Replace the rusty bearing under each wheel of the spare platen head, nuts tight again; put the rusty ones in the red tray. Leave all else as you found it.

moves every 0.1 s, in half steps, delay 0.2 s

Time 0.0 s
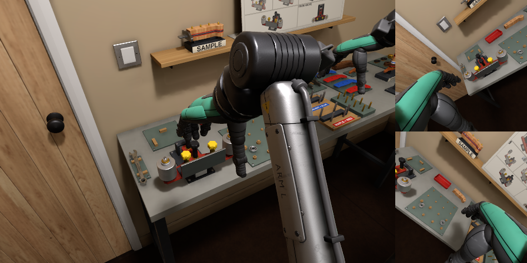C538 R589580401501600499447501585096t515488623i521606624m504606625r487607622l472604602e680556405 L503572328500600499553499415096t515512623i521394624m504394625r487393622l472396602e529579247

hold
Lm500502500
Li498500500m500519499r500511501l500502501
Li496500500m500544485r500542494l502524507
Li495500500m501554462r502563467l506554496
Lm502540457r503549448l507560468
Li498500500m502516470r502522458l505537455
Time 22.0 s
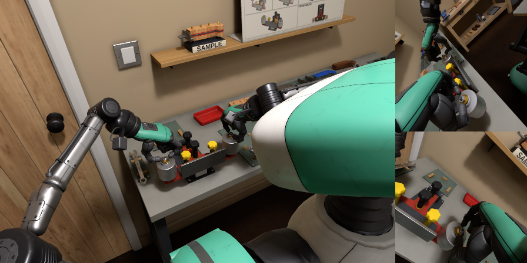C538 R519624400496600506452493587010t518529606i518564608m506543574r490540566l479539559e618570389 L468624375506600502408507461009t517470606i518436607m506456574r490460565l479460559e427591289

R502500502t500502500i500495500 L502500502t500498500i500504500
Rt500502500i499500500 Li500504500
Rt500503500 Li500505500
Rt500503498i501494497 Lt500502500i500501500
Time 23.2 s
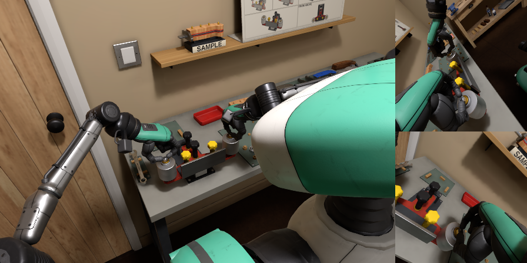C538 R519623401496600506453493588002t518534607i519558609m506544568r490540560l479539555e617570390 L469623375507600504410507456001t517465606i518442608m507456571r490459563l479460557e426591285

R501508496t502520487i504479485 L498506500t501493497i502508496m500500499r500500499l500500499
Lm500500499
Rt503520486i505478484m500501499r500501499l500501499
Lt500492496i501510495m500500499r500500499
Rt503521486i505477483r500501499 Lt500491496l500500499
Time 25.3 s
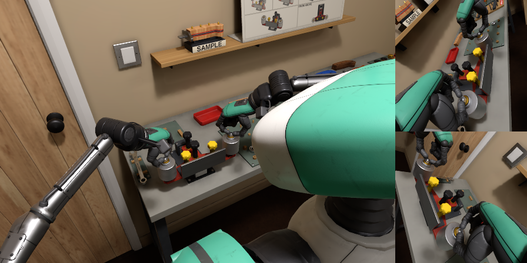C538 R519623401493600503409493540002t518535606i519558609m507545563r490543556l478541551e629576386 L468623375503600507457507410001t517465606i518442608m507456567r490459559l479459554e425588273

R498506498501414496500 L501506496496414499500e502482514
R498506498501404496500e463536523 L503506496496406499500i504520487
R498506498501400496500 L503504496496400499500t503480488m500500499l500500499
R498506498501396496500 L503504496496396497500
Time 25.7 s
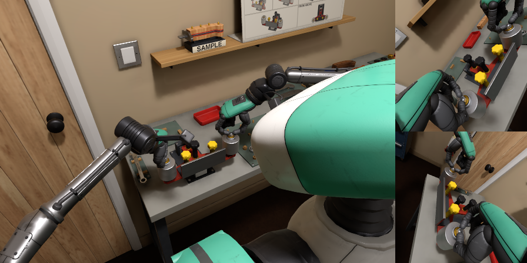C538 R518623400495600500402495483002t518535607i519558609m507545563r490543556l478541551e625581389 L468623375499600505514505401001t517465606i518442608m507455566r490458559l479459553e425585276

R499506496503394496500 L504504499496394497500t504479487i505521486r500500499
R501506496503394496500e404508521 L504504499496394497500e534478606
R501506496503396496500t503526480i506474478r500501499l500501499 L506504499496396497500t504478486i505521485e541464598
R501506496503394496500e398490505 L506504501496396497500t504477485i505522484m500500499l500499500e553436588
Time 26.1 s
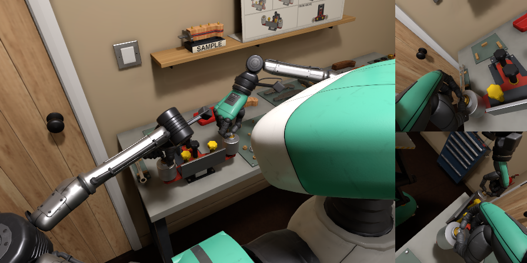C538 R518623400498600498433497426002t518535607i519558608m507545563r490543556l478541551e612585394 L468623374498600503572503431001t517465606i518442608m507456565r490458558l478459552e428582289

R501504496504394499500 L506504501496396497500e563418573
R501504496504394499500e410488492 L506504503499396496500t504476484i505522483r500499499l500499499e568416562
R500504498502418498500t502515491i503485491e433486489 L506502503498418498500t502487493i503513493e559434540
R500504498500458498500t500501500i500499500 L503502504500458498500t500501500i500501500m500500501r500501500l500501500e536462521
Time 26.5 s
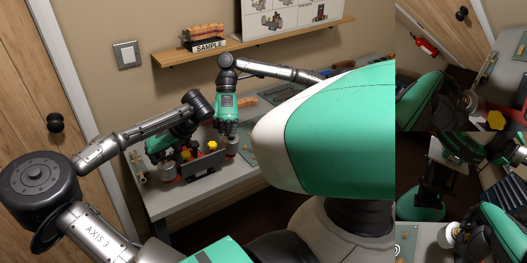C538 R518623399499600500513500401002t518534607i519557608m507545563r490543556l478542550e586583395 L468623373500600500600500510001t517465606i518442608m507456564r490458558l478458552e441565310

R500504500500486500500t500499500i500501500 L503502504500486498500i500499500r500501501
Rt499498500i500502500 Lt501502500i500498500
Rt500498500i500503500 L502502502t500503500i500498500
Rt500497500i500504500 Lt500504500i500497500
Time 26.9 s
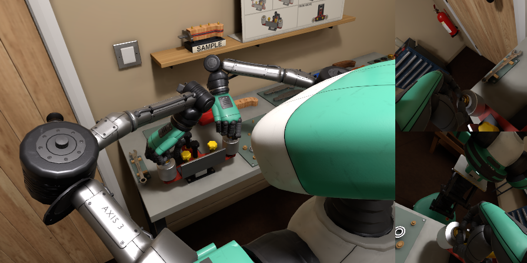C538 R518623399500600500532500405003t518533607i518558608m507545563r490543556l478542550e582581394 L469623374500600500596500529002t517466606i518441608m507456565r490458558l478459552e446560312

Rt500495500i499507500m500499504r500498504l500500502 Lt500504500i499494499m500501503r500500502l501501502
Rt500497500i499505500m500498507l501498505 Li499496499m500501505r500502503l501502503
Rm500498507r500498507l501497506 Lm500500506r500503504l501501505
R500500500500524500500m500500506r500500504l501499503 L500500500500524502500m500500505r500502503e502476484
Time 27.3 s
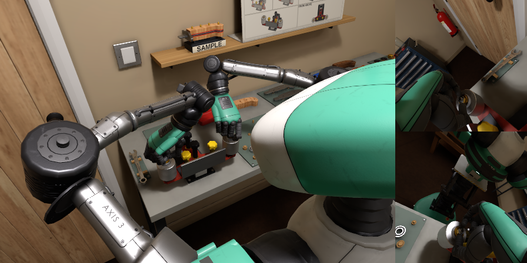C538 R518623399500600500532500405010t518529607i518564608m507544565r490542558l478542552e582582394 L469623374500600500596500529009t517470606i518436608m507456567r490458559l478460553e446560312

R500500500500566500500t500501499m500501504r500500503l500500502 L496500499500568502500m500500504r500500502e488468456
R500498500500594500500m500501503r500500502l500500502 L496498497500598500500r500500502l500500502
R502496500500604502500r500500502e594500505 L497500496500608500500r500500502
R500498500500606502500r500500502 L496500499502610500500l500500502
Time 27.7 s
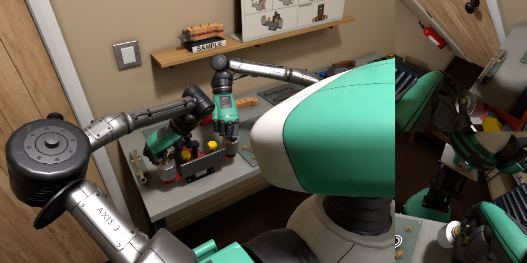C538 R518623400501600501492501400011t518529606i517565608m507543573r490541563l478540557e591582395 L468623374500600499599500487010t518471606i518435607m507457573r490461563l479461558e442557304

R502498502500606502500l501500501e602494490 L496500501502610500500r500499501
R502498502499606504500r500499501l501500501 L498498502502610500500r500499501
R502498502499606504500r500499501e590482476 L500498500502608500500r500499501
R502500500499602504500l500499501 L500500500502606500500
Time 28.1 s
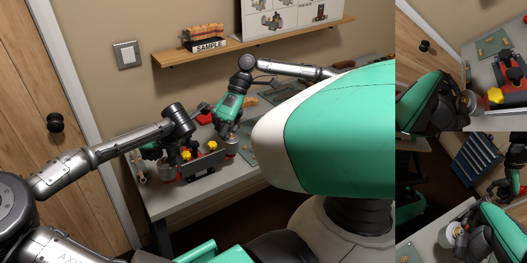C538 R518623400501600501424501435010t518529606i517565608m507543574r490541565l479540559e612581393 L468623374500600499558499419010t518471606i518435607m507457574r490460565l478461560e431564285

R502498498499596504500 L498500502502600500500
R502500498500592502500e541470477 L497500504500596498500e490530470
R502498500500588502500 L497500504500594498500
R502498500500588502500 L497498504502592498500e492534511
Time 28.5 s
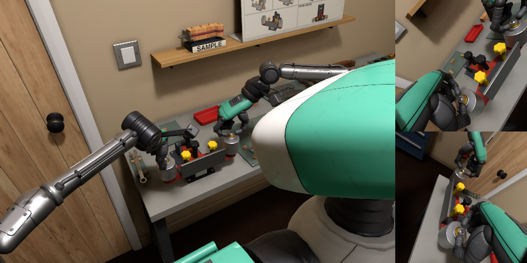C538 R518623400500600500400500493010t518529606i517565608m507543574r490540566l478539560e623578389 L468624374499600499495499400010t518471606i518435607m507457574r490460566l478461560e427572275

R502500498498590502500 L497498504502594498500
R502500498498594502500i500499499 L500500502500598500500
R500500498500598500500t500505500i501494499e445458507 L502500502500602500500t500495500i500504500
R500500500500602500500i501495500 L504500503500606500500
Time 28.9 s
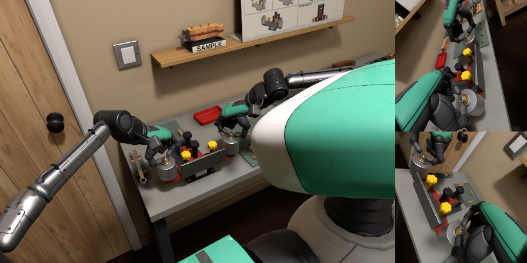C538 R519624400500600499422500563010t518529606i517565608m507543574r490540566l478539560e624569387 L468624375500600500426499433010t518471606i518435607m507457574r490460566l478461560e426579280

R500498500500578500500i501495500 L502500502502582500500i501504500
R500500500500536500500i500501500 Li501504500
L502498498500506500500t500499500i500502500
R502498498500498498500t500497500i500499500 L502498498500496500500t500499500i500499500
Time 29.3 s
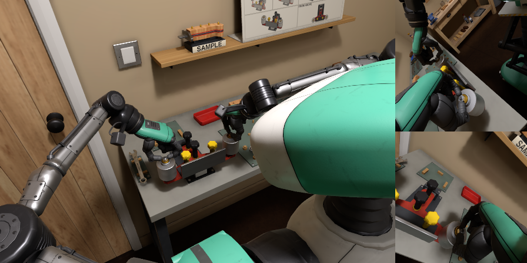C538 R519624400499600500464500593003t518534606i519560608m507543574r490540566l478539560e613563388 L468624375500600500402500481003t518466606i518439608m507457574r490460566l478461560e428581292

R500500498500470498500t500503498i501492497m500500499r500500498l501501499e525504495 L498500498500468500500t500498500
R498500500500428498500t501510495i502487494m500500497r500500497l501500497 L496502499498428500500t500497500i500499500
R500500500500406498500t501513493i502486492r500500497l501500497 L498500498498404500500t500501499i500502499
R500498500500402500500m500500497r500500497l501500497e555540493 L501498496500400500500t500498498i500506498m500500499r500500499l501500498
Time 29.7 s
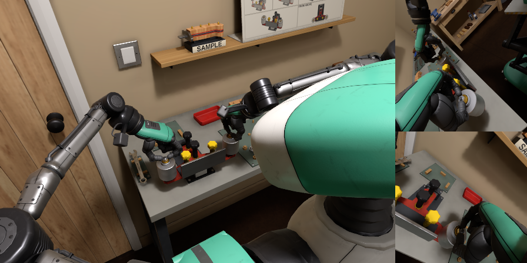C538 R519624400501600500443501582002t518534605i518559607m507544572r490540564l479539558e618565387 L468624375500600499410500457002t518464606i518438608m507456574r490460566l478461560e427581287

R498500498500404500500t502513493i500486492m500500497r500500497 L501498496502402500500m500500497r500500497
R496500497502406500500t504514493m500500497r500500497l500500498 L499500496502404500500t501497499i500503499l500500497e501480460
R498500500502408500500i496486492m500500497r500500497l500500498 L499500496500406498500t502496499m500500498
R499500504500408500500m500500497l500500498 L500502498498404500500i501504499m500500498r500499498
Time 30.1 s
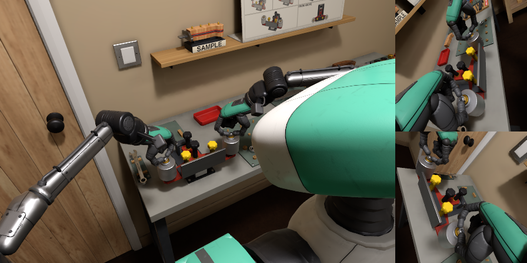C538 R518623400501600500403501525001t516535606i519558608m507544568r490540561l479539555e625573387 L468623375500600500461500408001t517464605i518440607m507456571r490460563l479461558e426578275

R499502504498404500500m500500497r500501497l500501498 L500502498498402500500t501496498i501505498l500499499e509466523
R498502502498400500500e444536527 L500502498500398500500t501495498m500500498
R498502500500396500500t503515491m500501498l500501499 L500502498500394502500t501494497i501506497r499500499l500499499
R498502500500394498500 L500502500498392502500i501507497
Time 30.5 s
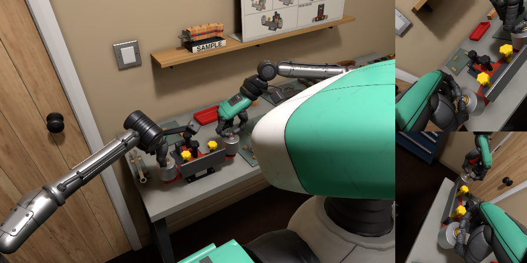C538 R518623400500600500406500465001t517535606i520558608m507544565r490540558l479540553e621578390 L468623374501600500522500402001t518464606i518440607m507456569r490459562l478460556e427574276

R496502499500394498500m500501498r500501499l500501499e403508517 L500502500498392500500t501493497m500500499r500500498l501500499e542458596
R496502497500394498500 L500500500498390500500t501492496i501507497l501500499
R496502497500400498500t503512493i501488492e401494503 L500500500498396502500t501493497i501506497m500500499
R496502497501432496500t501505498i500495498m500500501 L500500500496430501500t501497499i501502499r499500500l499500500
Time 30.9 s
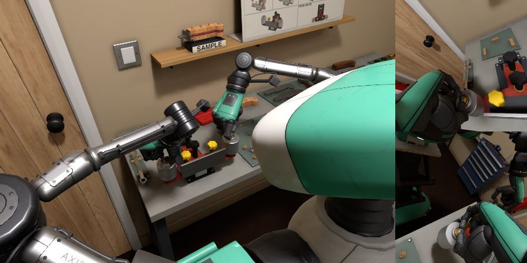C538 R518623400499600501458500409002t517534606i520558608m507545563r490541557l478541552e604583395 L468623374501600501585500447001t517465606i518441607m507456568r490459560l479460555e433565292

R496502499501472496500t499500500i501500500r500499501l500499501 L500502500498470502500t501500500i500499500m500500501r499500501l499500501
R498504500500492498500t498499500i501502500 Lt501501500i500498500m500500501l500500501
Rt499498500 Lt500503500i499497500
R500502500500500498500t500497500i500503500 Lt500503500
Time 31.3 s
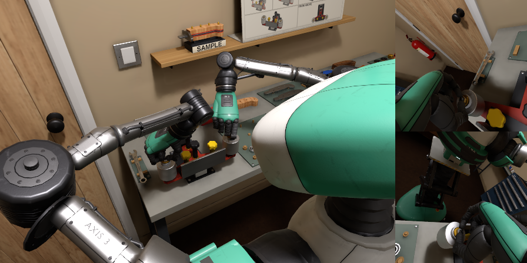C538 R518623400499600500497500400003t518534606i520558608m507545564r490541557l478540552e590582395 L468623374500600501599500486002t517465606i518440607m507456568r489459561l478460555e440562305

Rt500494500i500506500m500499501 Lt500505501i500497500
Rt500496500i499506500m500499505r500500502l501499504 Lt500503500
Rt500499500i498504500m500499507r500501505l501499503 Li500498500m500500501r500500501l500500501
R500500500500506500500i498501500m500499507r500500504 L500498500500506500500m500500503r500500502l500500502
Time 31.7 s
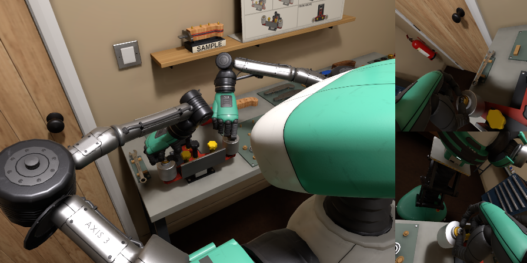C538 R517623400500600500497500400011t517528606i520564608m507544565r490540558l478540553e590582395 L468623374500600500599500486008t517470606i518437607m507456568r489459561l478460555e440562305

R500500500500540500500m500500505l500500502e536494501 L498498500500540500500m499500504
R502500502500578500500r500500502 L498498502500582500500m499500504r500500502
R504498501500600500500m500500502l500500502 L500498500500604500500r500500502l501500501e455522413
R502498500500606502500r500500502l500500502e603494488 L500500498500610500500t501501500m500500502
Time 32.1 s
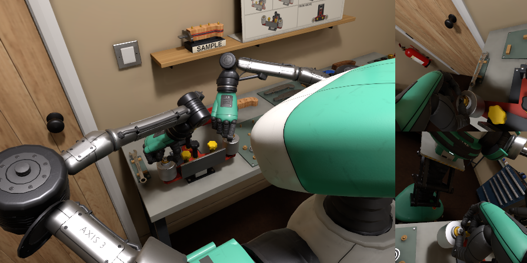C538 R517623400500600500477500403011t518529606i518565608m507543573r491540562l478539556e593582395 L468623374500600500594500467009t517470606i518436608m506457572r489459563l478460557e438563302

R502496502500606502500r499500502 L498500500502610500500r500500502l501500501
R502498502500604502500l500500502e588482476 L498500502502610500500l500501501e471544415
R502498500499600504500r500500502l501500501 L498500502502606500500
R504498499499594504500 L500498502502600498500r500501501
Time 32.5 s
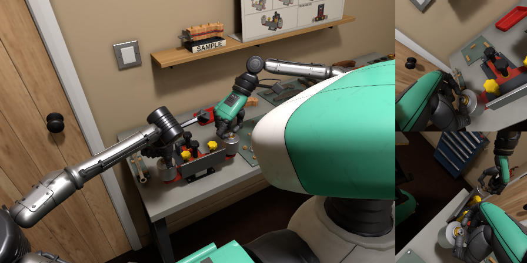C538 R518623400501600500416501446010t518529606i518565608m507543574r490541565l478539558e613580393 L468623374500600499541499409009t518471606i518436608m506457574r490459565l478460558e429570284

R504500499500592502500e537468477 L500498502502596498500l501500501
R502500500500592502500 L499500504502594498500
R502498500500592502500 L499500504502596498500
R502500498500594502500 L499500504500598500500
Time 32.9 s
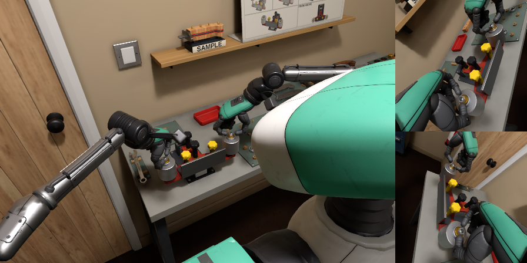C538 R519623400500600500402500521010t518529606i518565608m507543574r490541566l479539559e626573387 L468623375499600500461499408010t518471606i518436608m506457574r490460566l479461560e426578275

R500500498500596502500e464458501 L502498502500600500500
R500500500498600500500 L504500503500604500500
R500498500498604500500t500503500i500496500e420452507 L502500500502608500500t500497500i500503500
R500498498500606500500t500505500i500495500 L502500500502610500500t500496500i500505500
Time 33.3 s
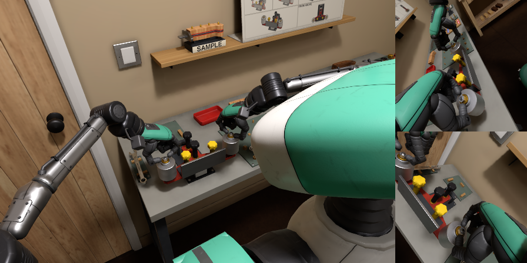C538 R519624400500600500432500573010t518529606i518565608m507543574r490541566l479539559e623567387 L468623375500600499414499449010t518471606i518436608m506457574r490460566l479461560e426581283

R502498498500596500500i500495500e407464502 L504498501500600500500
R500500498500558498500i501495500 L504500501500560500500t500497500i499500500
Ri500500499 Li500499500
R501500496500500498500t500498500i500499499 L500500498500500502500t500498501
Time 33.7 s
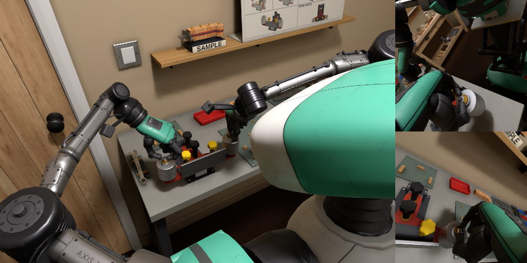C538 R519623400499600500496500600004t518533606i518560608m507543574r490541566l479539559e605559388 L469623375501600500402501520004t518467606i518439608m506457574r490460566l479461560e432583301

R500498498500486500500t501503498i501494497m500500499r500500498l500500499 L500498498500486502500t500498501
R500500500500450500500t501509495i502488494m500500497r500500497l500500497 L498500500498448502500t500497500
R500500500500414498500t501513493i503485492m500500497e583530497 L496500499498412500500e472496422
R500500498500398498500m500500497r500500497l501500497 L498498498500394500500t500501499i500502499
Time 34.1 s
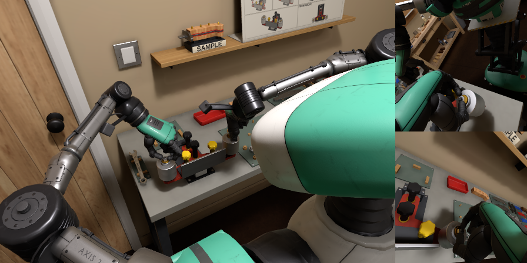C538 R519623400500600500483500599002t518534606i518558607m507543573r490541564l479539558e607559388 L468624375500600500400500507002t518464607i518438608m506457574r490460566l479461560e431583300

R500500498500396498500t501514493i503485492m500500497r500500497 L499498496502392500500t501499498i501504498m500500498r500500498l500500499
R500500500500398500500m500500497l501501498e566540491 L498498498502396498500m500500497l500500498e487488416
R500500500500400500500m500500497r500500497l500500498 L498500498500400498500r500500497l500500498
R500500500502404500500t502514492i503485491m500500497l500500498 L499500496500404498500t500498499i500502500m500500498r500499498l501500498
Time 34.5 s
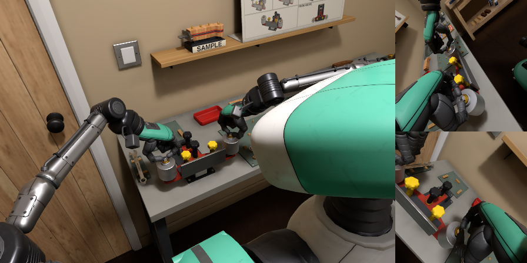C538 R519623400501600500426501568001t518535606i518558608m507543569r490540561l479539555e620566387 L468623375499600499418499443001t518464605i518440607m506457573r490460565l479461559e427582286

R500500500502408500500 L499500496502406500500i500503499r500499498
R498500500500408500500m500500497r499501498l500501498 L501500496500404500500t500497499i500504499m500500498r500499498l500500499
R498500500498406500500 L500500498500402500500t500496499l500500499e506474513
R498500500498402500500e450536526 L500500498500400500500t501495498i501505498m500500498l500500499
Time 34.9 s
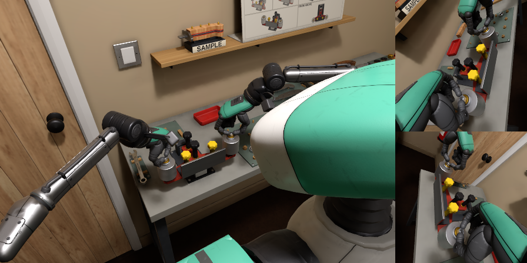C538 R518623400501600501400501505001t518535606i518558608m507543566r491540559l479540553e625573387 L468623375500600500475500403001t518464605i518440607m506457571r490459563l479460557e426579275

R498500500500398500500m500501499r500501498l500501499 L500500498500396500500t501494498i501506498r500500499l501499499
R498500498500396500500 L500502498498392500500t501493497i501507497r500499498l500499499e524458578
R498500498500394500500 L502502500498392500500m500500499l500500499
R498500498500414500500t501508495i502491495e420504511 L502500500498410502500t501495498i501504498r500500499
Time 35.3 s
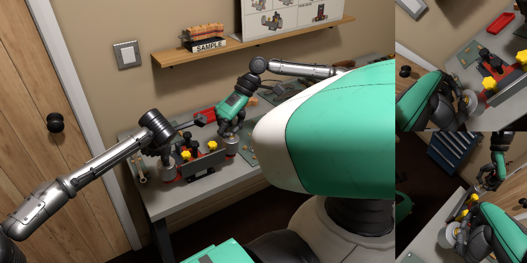C538 R518623400501600500423501437002t518534607i518558608m507544564r490542557l478541551e615581393 L468623374501600500548500412001t518464606i518441607m506457568r490459561l479460556e428573280

R498500500500454500500t500501500i500499500r500500501 L500500502500452502500t500499500i501500500m500500501r500501501l500500501
R498500500t500499500i500501500 L500502502498484500500t501500500i500498500m500500501
R498502500500498500500t500498500i500502500 Lt501501499i499497500
Rt500498500i500503500 Lt501502500i499497500
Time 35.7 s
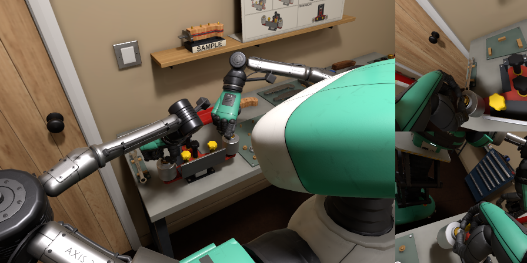C538 R518623400500600500462500407003t518534607i518558608m507544563r490542557l478541551e600582395 L468623374500600501585501447001t517465606i519441607m506457568r490459561l478460555e433566295

Rt500497500i499504500 Lt500503500i499497500
Rt499495500i499506500m500499504r500499502l500499503 Lt501504501i500497500
Rt499498500m500499507 Lt500504501
Rm500499507r500499506l501498506 L500498498t500502500m500500502r500500502l501501501
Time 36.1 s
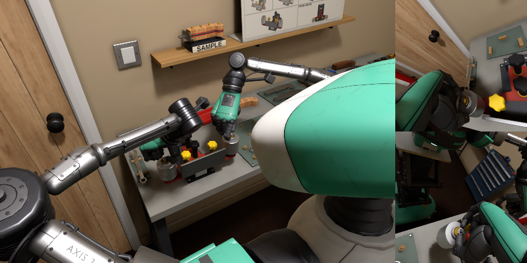C538 R517623400500600500463499407008t518530607i518562608m507544563r490542557l478541551e600582395 L468623374500600500585500447006t518468606i518437607m506457569r490459561l478460556e433566296

R502498500500520500500m499500506 L500498500500520500500m500500504l501501502
R502498502500562500500r500500503l500500503 L500500500500564500500m500500504r500500502l501501503e477516444
R502498500500594500500m500501503r500500502l500500502 L500500500502598500500m500500503r500500502l500500502
R504498499500606500500r500500502l500500502e594486478 L500498500502610500500r500500502
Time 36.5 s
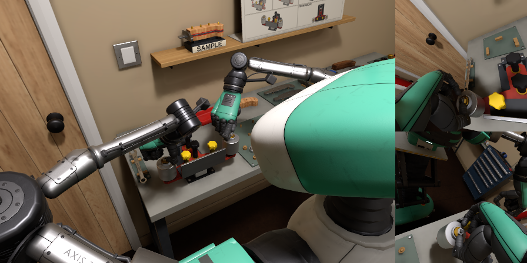C538 R518623400500600500445500417010t517529607i517566608m506543573r490540563l479539557e605582395 L468623374501600499572499431009t518471606i518436607m506457572r490459563l479461558e431568291

R504498499500604502500r500500502 L498498500502608500500m500500501r500500502l500500501
R502498500499598504500r500500502e568472473 L498498502502604500500
R502500502500594502500r500500501 L499500504502600500500
R502498500500594502500 L499498504502598498500
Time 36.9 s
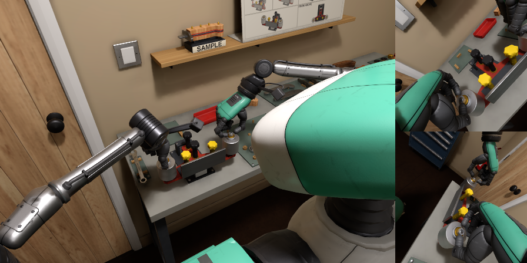C538 R518623400501600500405501469011t517529607i517566608m506544574r490540565l478539559e619580391 L468623374500600499512499401009t518471606i518436607m506457574r490460565l478461559e427574278

R502500498500594502500 L500500502502596498500
R502500498500594502500 L500500502502598498500
R502500500500596502500e476462499 L502500502502600500500
R500500500498600500500 L502500502500604500500
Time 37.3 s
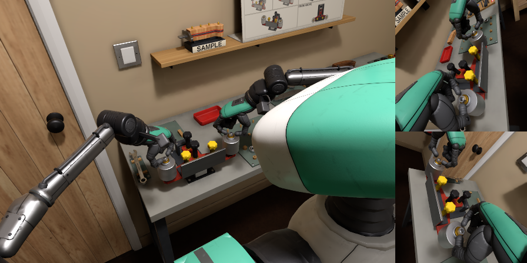C538 R519623400500600500410500545011t517529607i517566608m506544574r490540566l478539559e626572387 L468623375500600499436499423009t518471606i518436607m506457574r490460566l478461560e426581278

R500498500498606500500 L504500503500608500500
R500498498500608500500e410452508 L504498503502610500500
R500500498500608500500i500499500 L502500500502610500500
R501500496500608500500t500505500i500494500e393466502 L502500498500612502500t500495500i500504500e544496595
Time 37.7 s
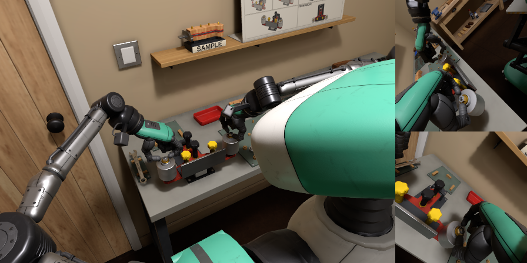C538 R519623400499600499466500594011t517529607i517566608m506544574r490540566l478539559e612563388 L468623375500600500400500491009t518471606i518436607m506457574r490460566l478461560e429584296

R501500496498608498500 L504500499500612502500
R500498498498582498500i501494500 L504498501500582502500i500504500
R500500498i501494500 L500500500499536504500i501505500
Rt500500499i500499499 Lt500499500i500502500
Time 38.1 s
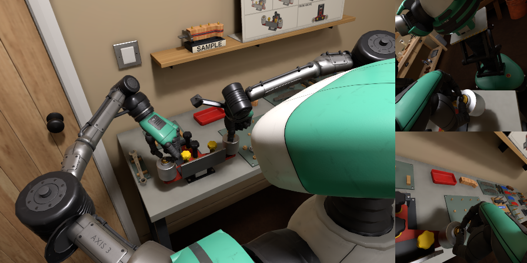C538 R519623400499600500536500593004t517533607i518560609m507544574r490540566l478539559e593559389 L469623375501600500421501561003t518466606i518439607m506457574r490460566l478461560e438584313

R501500496500496498500t501502497i501494496m500500499r500500499l500500499 L500500498500496502500t500498500i500499500
R500500498500470498500t501508495i502489493m500500497r500500497l501500497 L498502500498468500500t500498500i500499499e487496480
R500500500500430498500t501512493i503486491e563502500 L496500501498428500500t500497500i500499500
R500500500500404500500m500500497r500500497l501501497 L496498499500402500500t500499499i500504499
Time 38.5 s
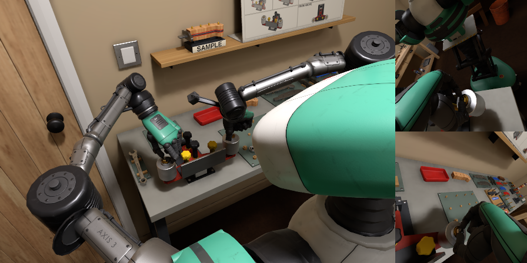C538 R519623400500600500536500593002t518534605i518559608m507544574r490540565l478539559e592559389 L469623375500600500420500561001t518465606i518440608m506457574r490460566l478461560e438584313

R500500500500396500500t502514493i503484491m500500497r500500497e601528499 L498498498500392500500m500500498r500500498l501500498
R498500500500394498500m500500497r500500497l500500498 L498500498500390500500t501499498i501505498
R498500500502394498500m500500497r500500497l500500498e588538492 L496500497500390498500t501497498m500500498r500500498e469494403
R498500498502396500500 L494500497502394498500t501496498i501504498m500500498r500500498l500500498
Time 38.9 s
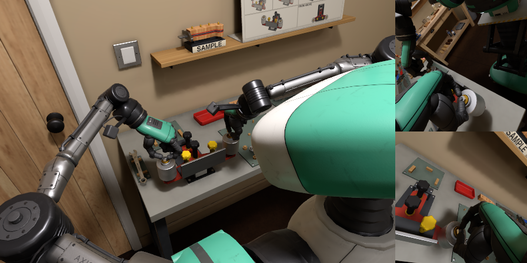C538 R519623400500600499468501595002t517535605i519558608m507544569r490540561l479540555e609562389 L469623375499600499400499494001t517465606i518440608m506457573r490460565l479461559e431584299

R498502498500402500500m500500497r500501497l500501498 L497500496502398498500t501495498
R498502498500406500500 L499500496500402500500t501495498i500505498m500500498r500499498l500499498e492486436
R498502498500406500500i502484490m500500497l500501498 L499500496500404500500t502495498i501505498
R498502498500408500500r499501499 L499502496500404500500t502494498i501506498m500499498r500499498
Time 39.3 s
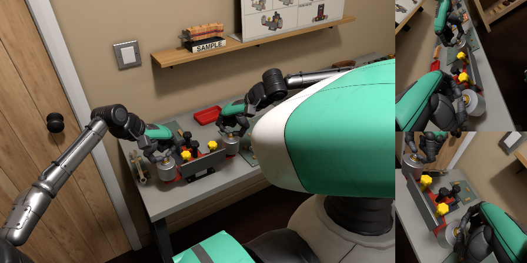C538 R519623401500600500412500548002t517535606i519558609m507544566r490541558l479541553e624571387 L468623375500600499433500426001t517465605i519441607m506457570r490460562l479461556e426583281

R498502498500408498500e475540519 L501502496502404500500t502493497l500500499e504476488
R498502498500404498500m500501499r500501499l500501499 L501502496500402500500i501507497m500500498
R498502498498400498500 L503502496500398500500t501491496i501508497r500500499l500500499
R499502496498402500500t502511494i502487492r500501499 L502502498500400500500t501493497i501507497m500500499
